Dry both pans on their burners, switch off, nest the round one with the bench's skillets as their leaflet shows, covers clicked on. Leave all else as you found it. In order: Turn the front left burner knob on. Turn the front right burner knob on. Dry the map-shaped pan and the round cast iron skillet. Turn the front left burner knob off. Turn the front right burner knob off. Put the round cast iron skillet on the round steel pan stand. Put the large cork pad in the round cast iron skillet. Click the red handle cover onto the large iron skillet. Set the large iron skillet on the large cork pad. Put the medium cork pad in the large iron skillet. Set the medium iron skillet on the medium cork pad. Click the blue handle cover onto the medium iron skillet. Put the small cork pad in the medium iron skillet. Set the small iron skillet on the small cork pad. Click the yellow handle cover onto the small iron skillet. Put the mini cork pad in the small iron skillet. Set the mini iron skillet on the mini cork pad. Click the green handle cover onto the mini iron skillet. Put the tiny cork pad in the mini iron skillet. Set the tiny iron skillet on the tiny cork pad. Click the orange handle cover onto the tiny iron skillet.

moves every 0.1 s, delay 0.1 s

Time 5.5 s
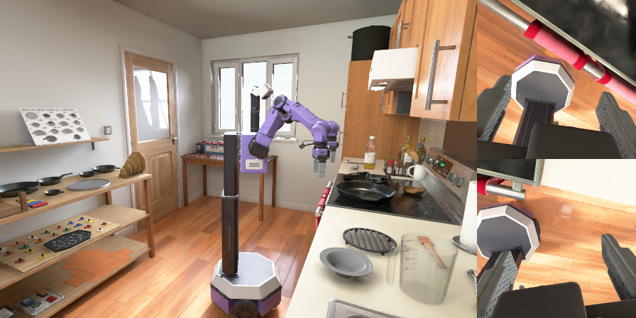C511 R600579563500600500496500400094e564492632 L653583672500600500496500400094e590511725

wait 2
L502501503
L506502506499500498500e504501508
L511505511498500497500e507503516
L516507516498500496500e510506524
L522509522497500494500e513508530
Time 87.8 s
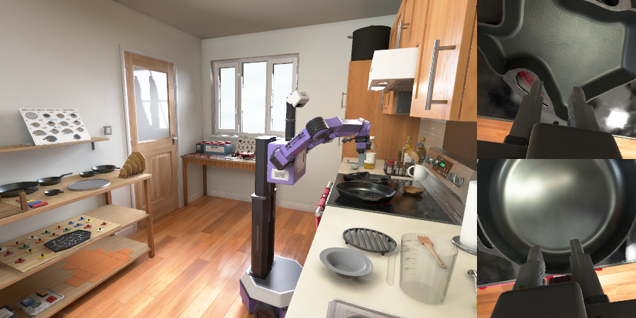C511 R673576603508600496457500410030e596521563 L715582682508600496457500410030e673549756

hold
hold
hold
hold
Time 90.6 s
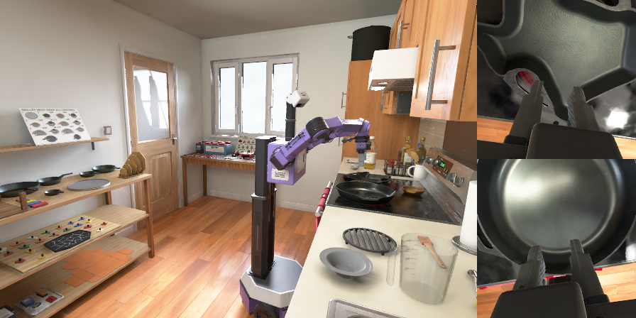C511 R673576603508600496457500410030e596521563 L715582682508600496457500410030e673549756

hold
hold
hold
hold
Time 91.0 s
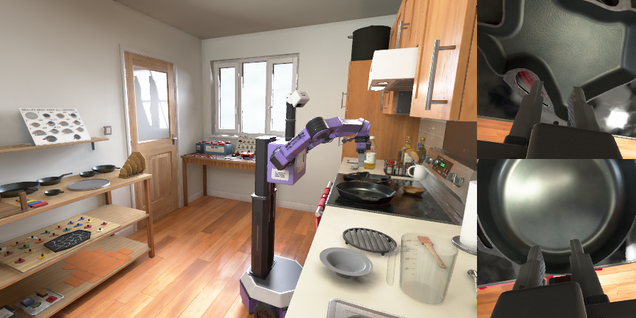C511 R673576603508600496457500410030e596521563 L715582682508600496457500410030e673549756

hold
hold
hold
hold
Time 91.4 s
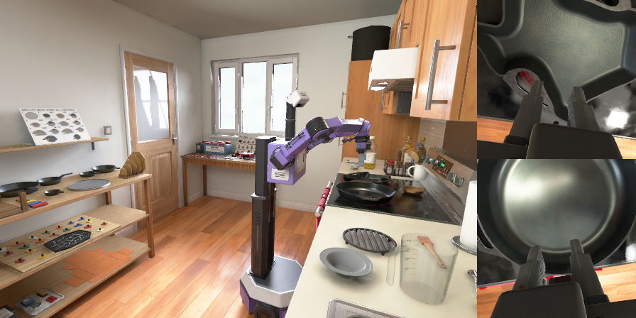C511 R673576603508600496457500410030e596521563 L715582682508600496457500410030e673549756

hold
hold
hold
hold
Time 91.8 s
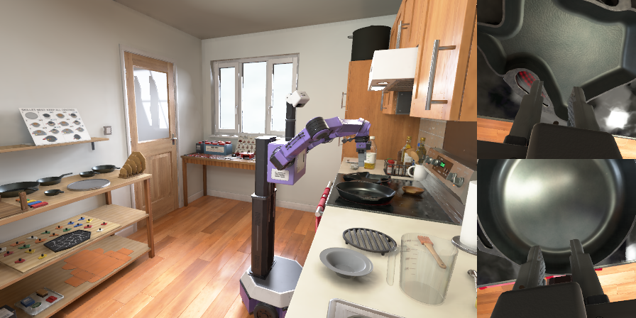C511 R673576603508600496457500410030e596521563 L715582682508600496457500410030e673549756

hold
hold
hold
hold
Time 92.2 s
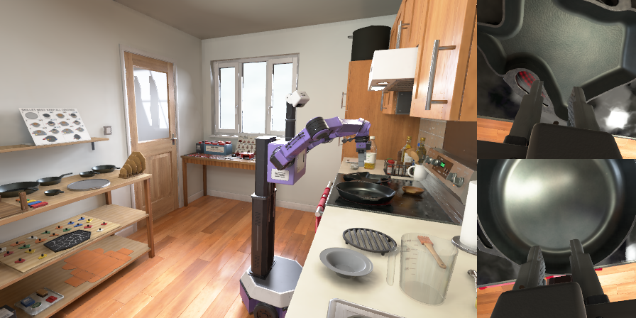C511 R673576603508600496457500410030e596521563 L715582682508600496457500410030e673549756

hold
hold
hold
hold
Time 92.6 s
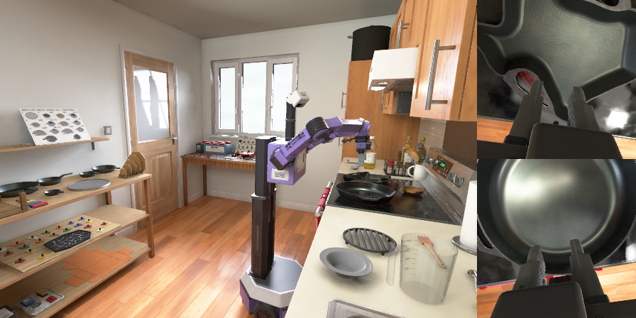C511 R673576603508600496457500410030e596521563 L715582682508600496457500410030e673549756

hold
hold
hold
hold
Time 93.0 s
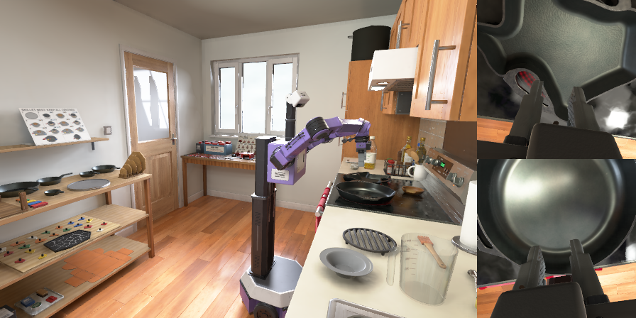C511 R673576603508600496457500410030e596521563 L715582682508600496457500410030e673549756

hold
hold
hold
hold
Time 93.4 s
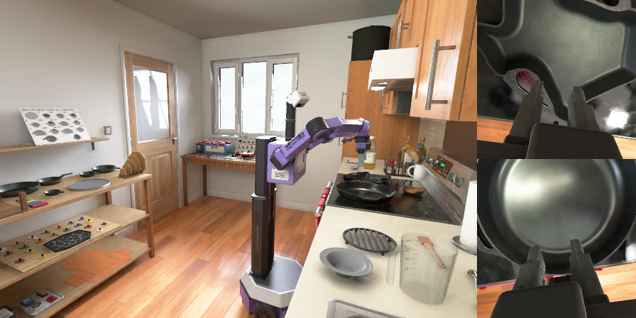C511 R673576603508600496457500410030e596521563 L715582682508600496457500410030e673549756

hold
hold
hold
hold
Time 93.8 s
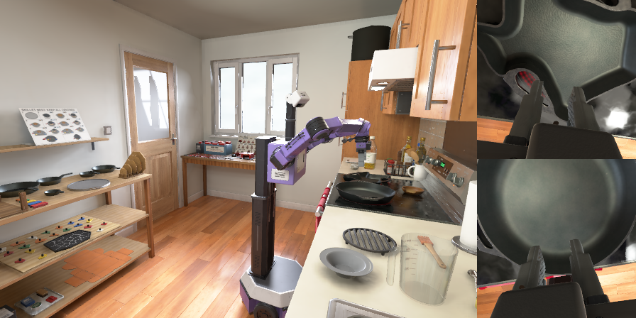C511 R673576603508600496457500410030e596521563 L715582682508600496457500410030e673549756

R509500487495496496500 L514499498495497496500
R519500474490492492500 L528498497490493493500
R527500463486490489500 L540497496485490489500
R531500459484488488500e501508492 L544497496484488488500
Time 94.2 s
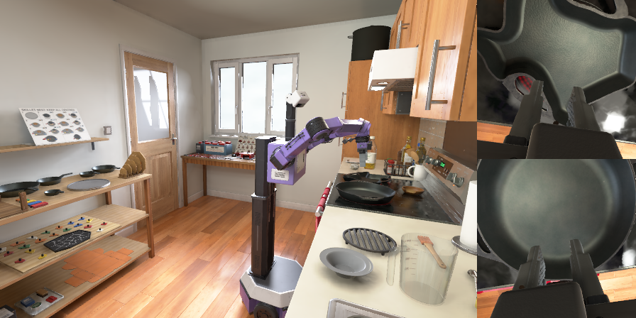C511 R676576599513599491461496408030e596522563 L720582681512599491461496408030e672550757

R532499458482488487500e501510491 L546495495483488487500
R531499457482488487500e500512489 L547495495483488487500
R531499457482488487500e499512488 L547494496482488486500
R531498457482488487500e499513488 L547494496482488486500
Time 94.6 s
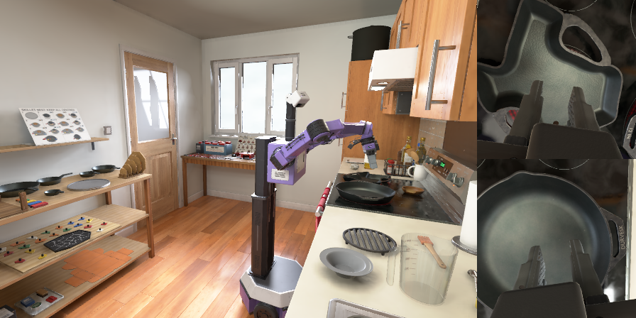C511 R684576588525594477470485406030e596524560 L732581680525594478470485406030e672552758

R532498458482488487500e498513487 L547494497482487486500
R532497458482488486500e497514486 L548493497482487486500
R532498458482487486500e497515486 L548493497482487486500
R532497458482487486500e496516486 L547493497482488486500
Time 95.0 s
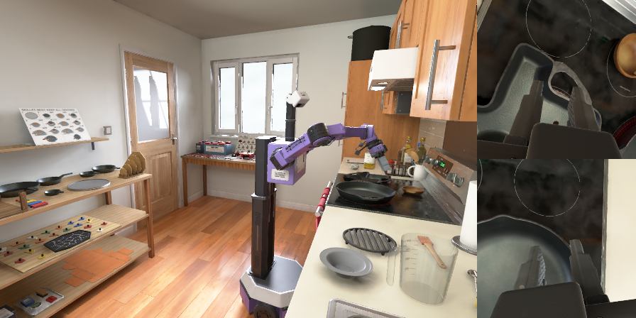C511 R694576574541584465480471407030e596529557 L747580679541584465480471406030e672555760

R531497459482487487500e497517486 L547493497482488486500
R531497459482488487500e497518486 L547492497482488486500
R531497459482488487500 L547492498482488486500
R531497459482488486500 L546492498482488486500
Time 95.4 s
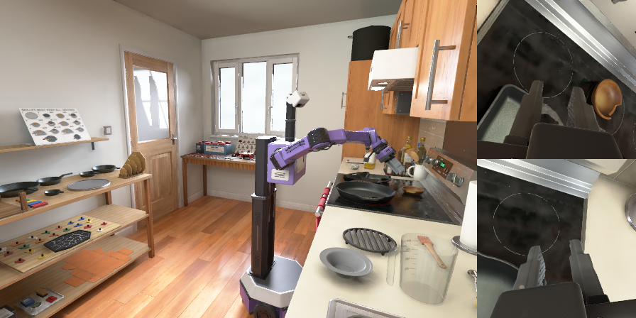C511 R705575560559568456488454412030e595535552 L763577678559568456488454412030e673558759

R531497460482487486500 L546492498482488486500
R531497461482487487500 L546492498482488486500e509510490
R531496461482487487500 L546492499482488486500
R531497461482487487500e501521491 L545493499482488487500
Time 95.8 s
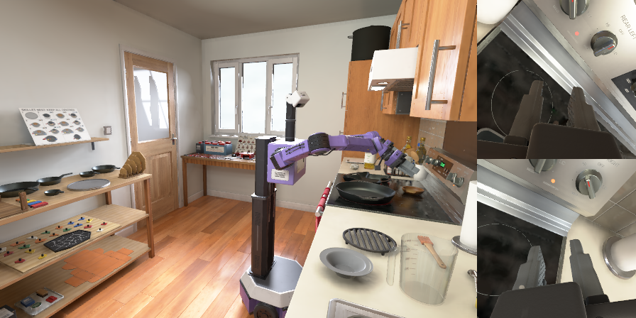C511 R715574547573550454491439421030e595540548 L778575677573550454491440421030e675560756

R531497462483488487500e503524492 L545494499483488487500
R531498464485489488500 L544494497485489488500
R533501467488491490500 L544497493488491490500
R535504472491493493500 L542502489491494493500
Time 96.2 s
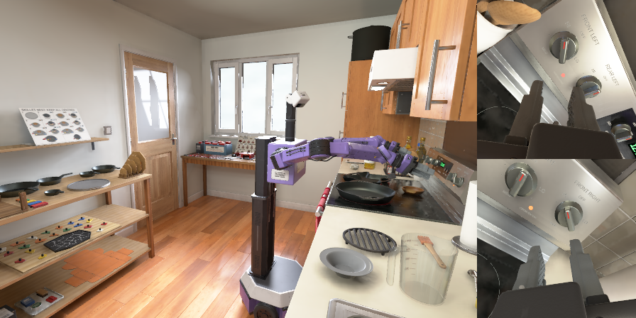C511 R724573537583534456492429430030e596545547 L790573677583534456492429430030e678563752

R535507477 L540506487
R534508482 L536508486
R530508485 L531507487
R525507488 L526505488499499499500
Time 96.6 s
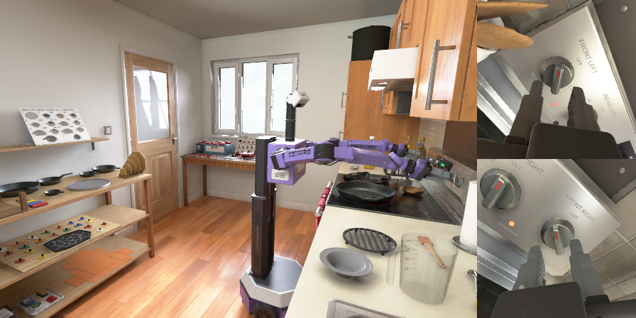C511 R736575528587526459492424436030e606551552 L804575673587526458491424435030e685564737

R517504492 L517503491
hold
L504500498
hold
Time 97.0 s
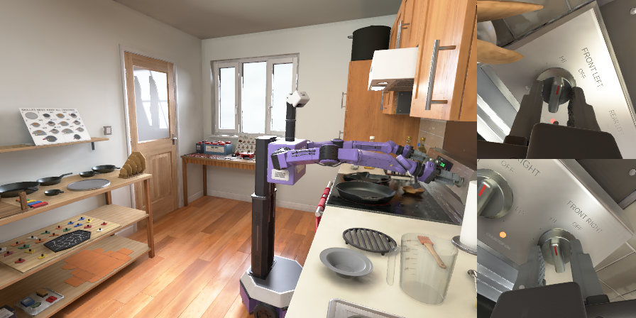C511 R742576525588525459492424436030e610553556 L810576670587525458491424436030e686564730

hold
hold
R500501500500500500470 L500500500500500500470
hold
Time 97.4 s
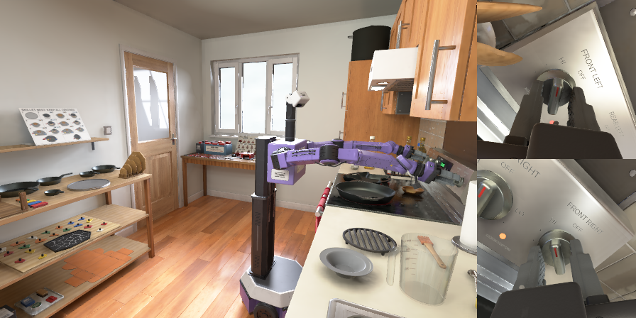C511 R742576525588525459492424436030e610553556 L810576670587525458491424436030e686564730

hold
hold
R500501501502500499500 L499499500502501499500
R500501501511503495500 L499499500511503495500
R500501501522506490500 L499499500522506490500
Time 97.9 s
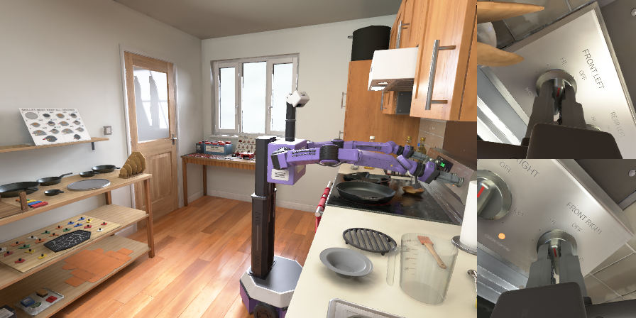C511 R742576525588525459491424436011e610553556 L810576670587525459491424436011e686564730

R500501500530509486500 L499499499530509486500
R500501501535510484500 L499499499535510484500
R500501501536510483500 L499499499536511483500
R500501501537510482500 L499499499537511483500
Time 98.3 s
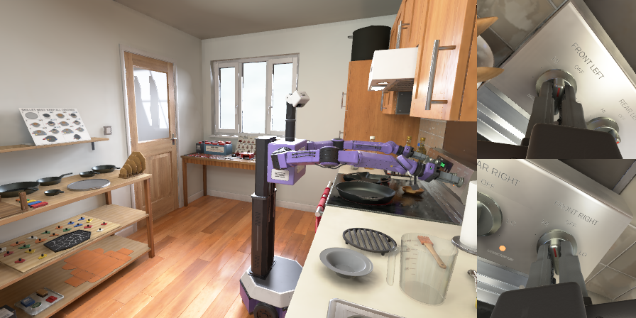C511 R742576525587525458477445419011e610555555 L810576670587525458477445419011e686563730

R500501501537510482500e498518495 L499499499537511483500
R500501501536510483500 L499499499535510483500e499499501
R500501501526507487500 L499498499526507488500
hold
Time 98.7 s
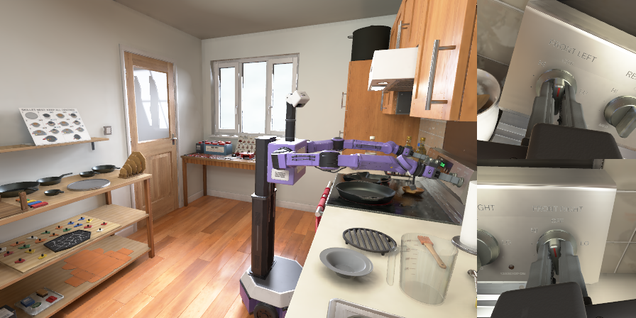C511 R742576525587525459460490409011e609560553 L810576670587525459460491409011e686561730

L499498499506502497500
hold
R500501501501500499500
hold
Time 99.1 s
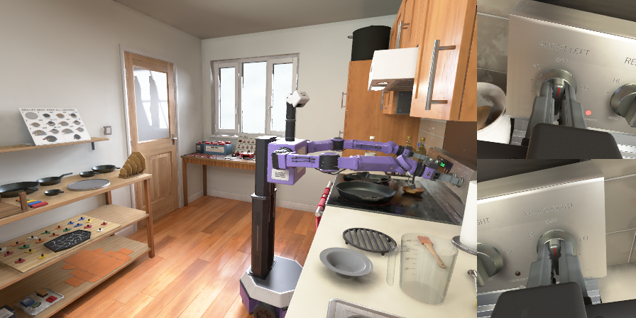C511 R742576525588525459457499410011e609561553 L810576670588525459457500410011e686562730

hold
R500501501500500500515 L499498499500500500515
hold
hold
hold
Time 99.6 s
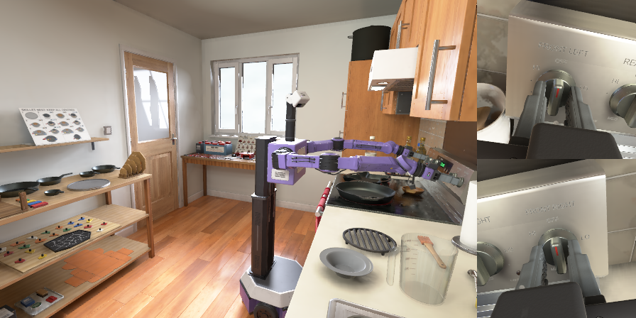C511 R742576525588525459457500410026e610561553 L810576670588525459457500410026e686561730

R498499501 L498500501
R487496507 L487497507
R473493513501500500500 L474494512500501500500
R461491519502499503500 L461492511501502502500
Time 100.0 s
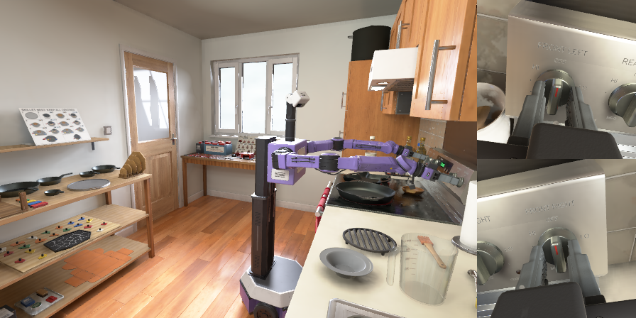C511 R740576526588525459457500410026e606561550 L808576671587525459457500410026e685560734

R454493523504498506500 L454493505503504505500
R451498526506497511500 L452498492506507510500
R450506527509496516500 L452505480509510514500
R448511529511495520500 L450510471511512518500e494490509
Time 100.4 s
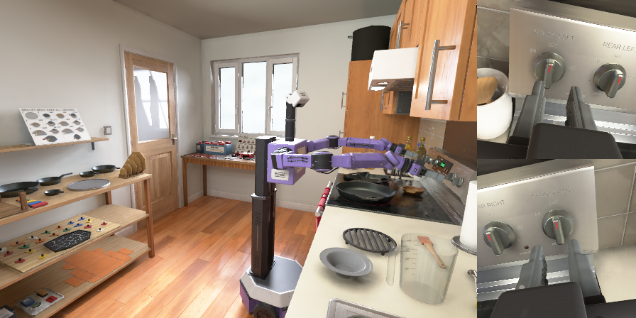C511 R726574533586532461459501409026e594556543 L795574672584532456453501412026e681557746

R447513530512496523500 L448512467512513519500
R445513531512497524500e472488491 L446512465512514520500
R445512532513498525500 L446511465512514521500
R445512532513500524500 L445511465512513522500
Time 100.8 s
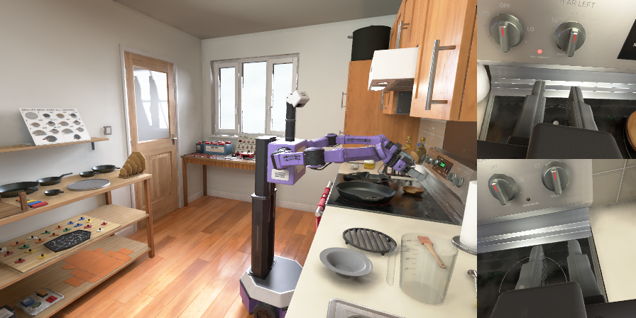C511 R712577541579552469462503408026e586553540 L781577663572550452444501417026e680555747

R445512531514501524500 L445511464512512522500
R444512530515503523500 L443511464513512522500
R444511530515505522500e486489499 L443511464513511521500
R445510531516507521500e486491499 L442510465513511521500e506487472
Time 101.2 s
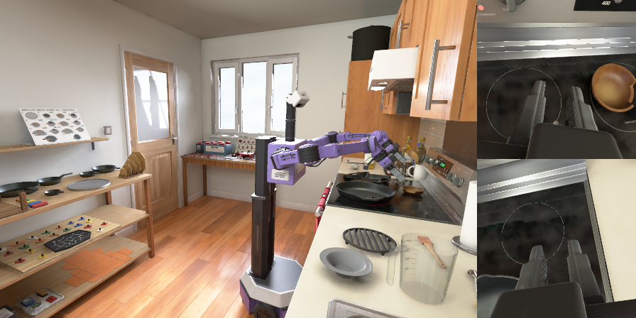C511 R693581552562576478459507409026e578548538 L763581651550572452433497426026e681550740

R446509531517508520500e487493499 L443510466513511521500e506489469
R447509530518509519500e485493499 L443510466513511522500e506489465
R447508530518510518500e484494498 L443509466513511522500e505489462
R448507529518512516500e482495498 L442508466513511522500e504489459
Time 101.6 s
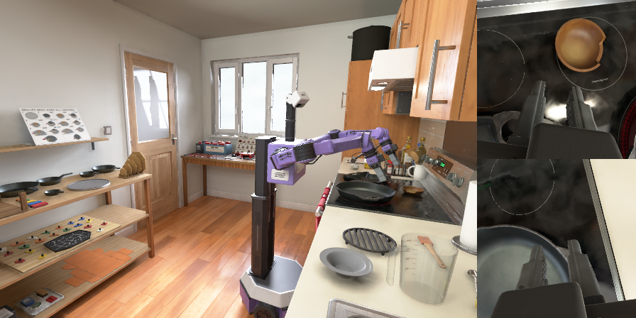C511 R676584561544589489449514415026e573546538 L745584641527587459426491433026e683546731

R450507529519513515500e481498497 L441507466513511522500e503491457
R451507528519515513500 L442507467513511521500e502493454
R454506528519516511500 L443508467513511521500
R457508526518516509500 L446510469512510520500
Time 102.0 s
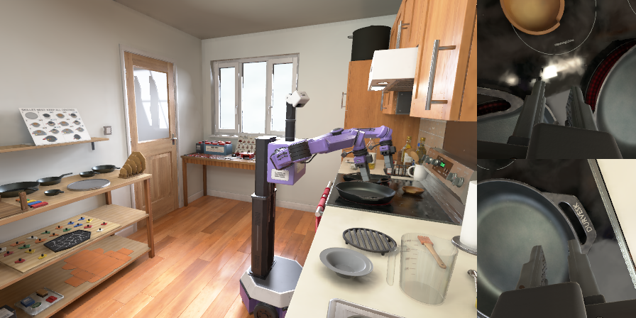C511 R661587570530595502435521427026e567546537 L727586631502595470422483440026e684543717

R461511524516516507500 L451513472511509518500
R469519519513513506500 L461520478509507514500
R479528514509509504500 L472528485506506511500
R488538508506505503500 L484537491e505518487
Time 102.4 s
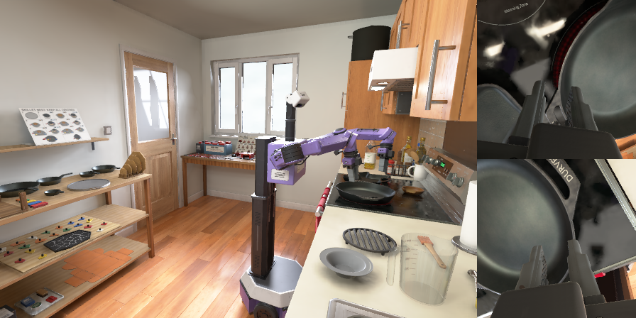C511 R650590576525596512424527441026e561548536 L714590623484597481421476444026e683543707

R495542504 L492542496e506520497
R498533502 L497533499e506516499
hold
L499507500
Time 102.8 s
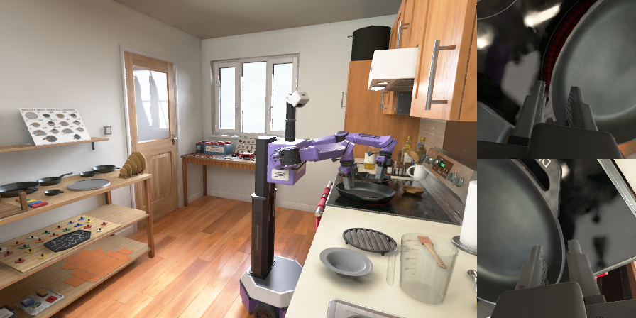C511 R647601578523596516421528445026e558552535 L710601621477596485420473446026e684549704

hold
hold
hold
R502508501 L499508499
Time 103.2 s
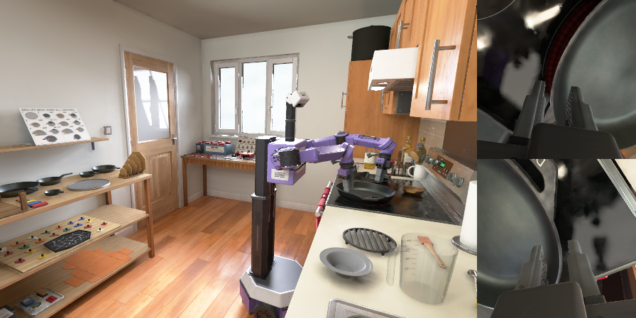C511 R647603578523596516421528446026e558553535 L709603621477596484420472446026e685550705

R504515503 L496515498
R505522504 L495522497501500500500
R505523505 L494523497
R504518504 L496518497
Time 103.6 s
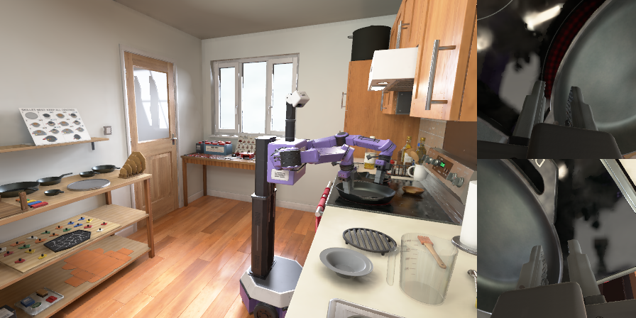C511 R648608579523596516421528446026e560554535 L708608620477596485420473446026e685551704

R502510502
hold
hold
hold
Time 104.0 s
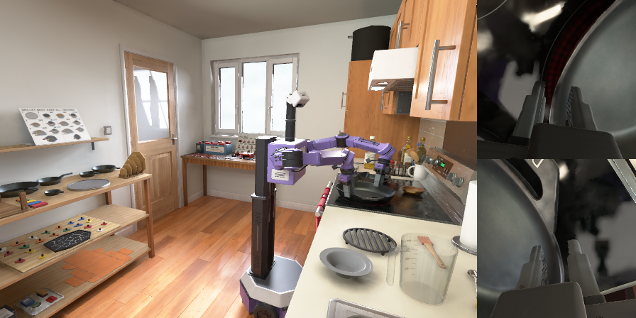C511 R649611580523596516421528445026e561554534 L708611620477596485420473446026e685552704

R500500500500501500500
hold
hold
hold
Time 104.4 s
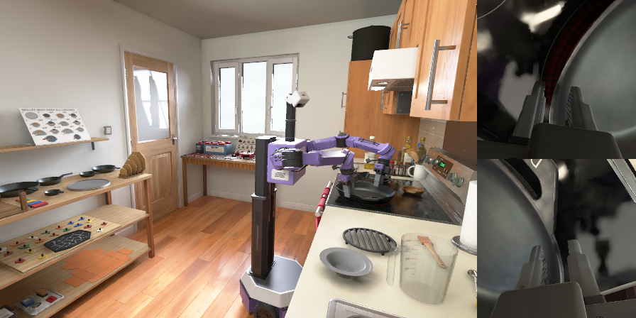C511 R649611579523596516420528446026e561554534 L708611620477596485420473446026e685552704

R500500501500500500474 L500500500500500500474
Re500504499
hold
hold
R500498500 L500499500
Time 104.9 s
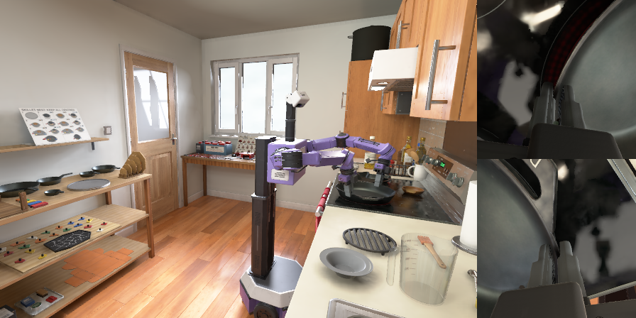C511 R649611580523596516421528446009e561555534 L708611620477596485421472446009e685552704

R500492500 L500492500
R500484501 L500484501
R500475502 L500475502
R500466505 L500466505e497487503
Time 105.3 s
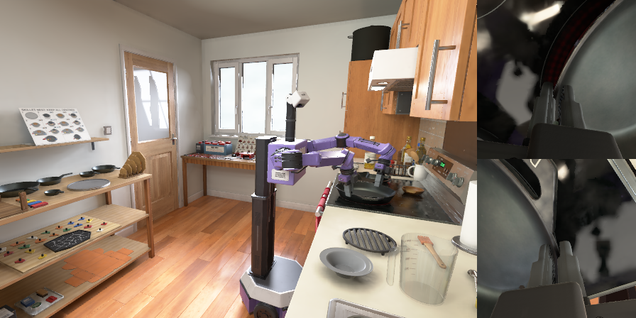C511 R649611579523596516421528446009e560555534 L708611619476596485421471446009e685552704

R499462511 L499461511e498486508
R500457517 L501457518
R503462527 L504462527
R505469536e523480507 L506470535
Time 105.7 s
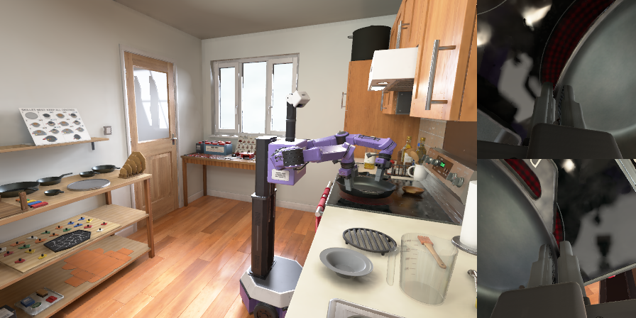C511 R649602582523596517420528446009e562551535 L708602622476596485421472446009e684548706

R505477543e529479510 L507478542500501498500
R505481548499501500500 L507482546
R506484550 L508483548
R505485547 L507485546500501499500
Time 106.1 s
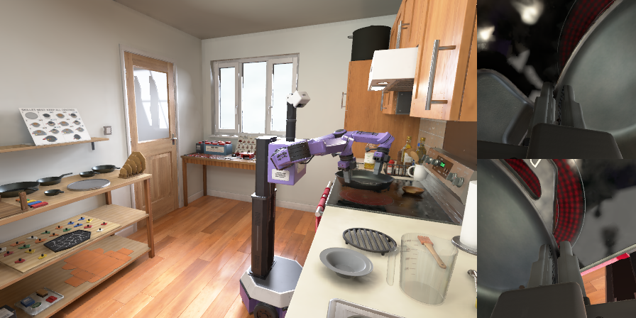C511 R652595595523596516420528447009e572543539 L711595635476596485421472446009e684545719

R503488535 L504488534
R500491520 L501491520
Le500502507
hold
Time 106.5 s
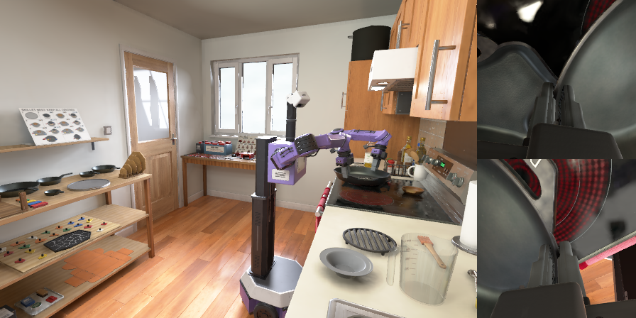C511 R654593606524596516420528447009e577538542 L713593645475596485420471447009e683545726

hold
hold
hold
hold
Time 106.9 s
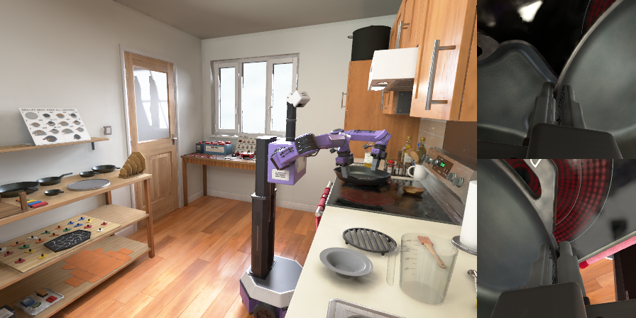C511 R654593606524596516420529447009e577538542 L713593645475596485420471447009e684546726

B498500496
B495500489
B491500481
B488500473
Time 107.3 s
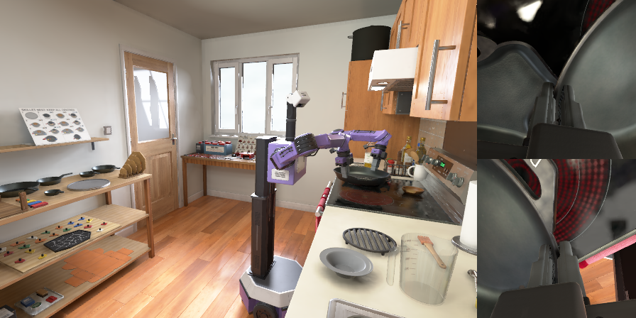C511 R652593605524596515419529449009e572538543 L712593643475596485419471448009e684546724

L496493500 B484501464
R495494500 B481501457
B478501451
L496493500 B475501446
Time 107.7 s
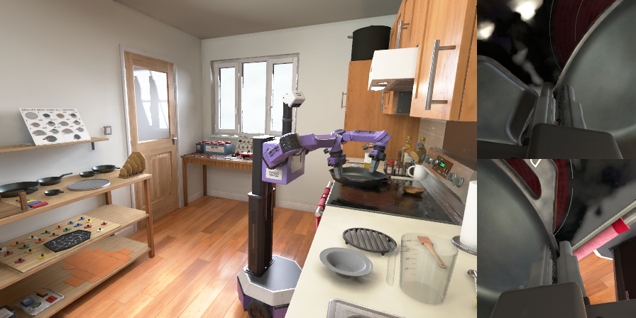C511 R640593600525596513414529457009e556538546 L704593633474596488415471456009e683546716

R496495502499500501500 B472502439
R495495502 B470502433
B468502429
B466502426
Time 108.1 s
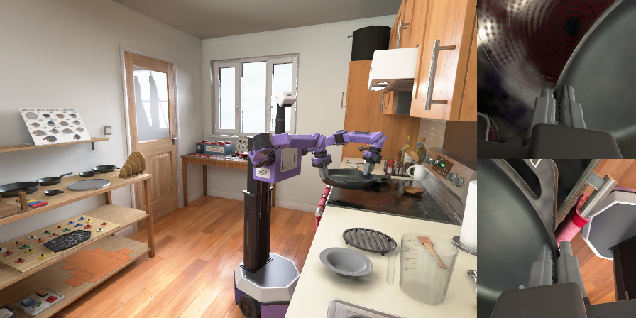C511 R613593595528596507407528475009e516538561 L682593613472596493408471475009e678546697

L498494502 B464503421
R497494503 L498494502499501498500 B463503418
Re502502499 B462503417
R497494503500500501500 B462503417
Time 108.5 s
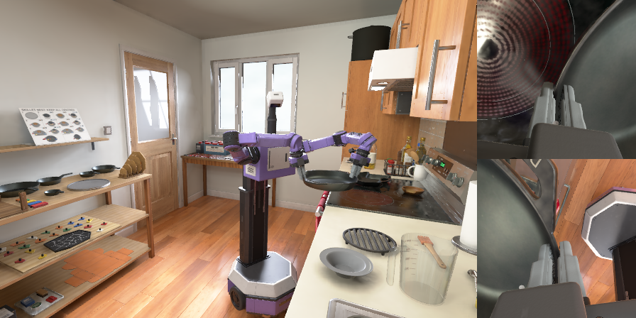C511 R586593595528596501404528495009e487538579 L657593599471596499404471494009e672546684

B461503416
B462503417
B462503418
B463503419
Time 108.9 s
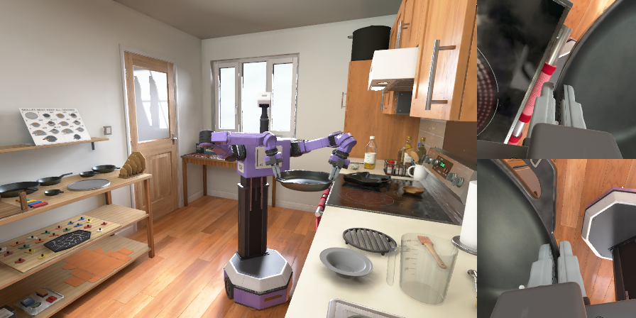C511 R549593605528596493407528522009e447539621 L618593588472596507407471522009e655546664

B465503422
B467503426
L501494502499500499500 B468503431
B470502436
